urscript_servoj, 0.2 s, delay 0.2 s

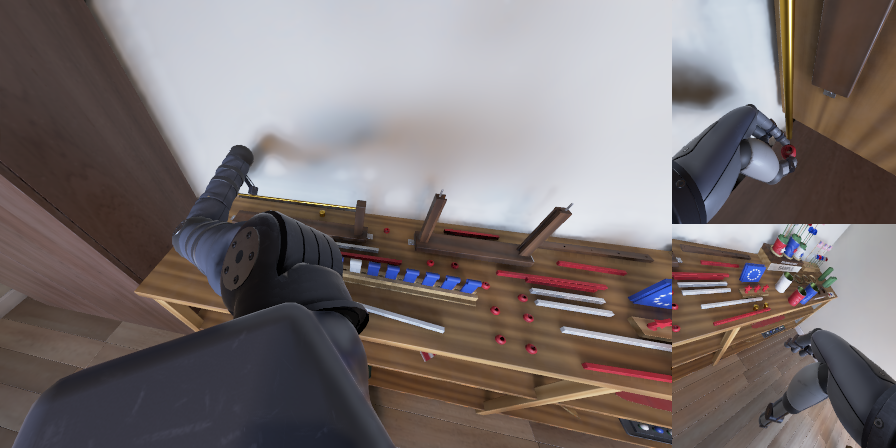R joints 72 48 -49 121 -121 103 -124, 510 -201 1177, 0 0 -100, 100 0 0, 96, tips 15 -12 123, 21 106 124, 4 106 125, -13 107 122, -28 104 102. L joints -47 44 77 68 14 -75 -38, -107 853 980, -88 15 -45, -41 -71 57, 8, tips 15 -30 124, 16 -61 125, 6 -45 62, -10 -42 56, -22 -42 51. Torso joints 774. Base. Head 70 46. Camera 78 76 1487, 24 65 -72, 94 -34 0
servoj([1.2607, 0.8390, -0.8485, 2.1136, -2.1156, 1.7908, -2.1560]) # right
rq_move(0) # right
set_thumb([0.015, -0.012, 0.123]) # right
set_index([0.021, 0.106, 0.124]) # right
set_middle([0.004, 0.106, 0.125]) # right
set_ring([-0.013, 0.107, 0.122]) # right
set_little([-0.028, 0.104, 0.102]) # right
servoj([-0.8270, 0.7715, 1.3508, 1.1793, 0.2506, -1.3135, -0.6694]) # left
rq_move(233) # left
set_thumb([0.015, -0.030, 0.124]) # left
set_index([0.016, -0.061, 0.125]) # left
set_middle([0.006, -0.045, 0.062]) # left
set_ring([-0.010, -0.042, 0.056]) # left
set_little([-0.022, -0.042, 0.051]) # left
set_torso([0.774])
set_base([0.000, 0.000, 0.0000])
set_head([1.2223, 0.8008])

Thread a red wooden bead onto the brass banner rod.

servoj([-0.7824, 0.5965, 1.4050, 1.3821, 0.1424, -1.1336, -0.5021]) # left
rq_move(255) # left
set_thumb([0.017, -0.046, 0.119]) # left
set_index([0.018, -0.046, 0.119]) # left
set_ring([-0.011, -0.042, 0.056]) # left
set_little([-0.021, -0.041, 0.051]) # left
set_base([0.000, 0.000, 0.0003])
set_head([1.2197, 0.8002])
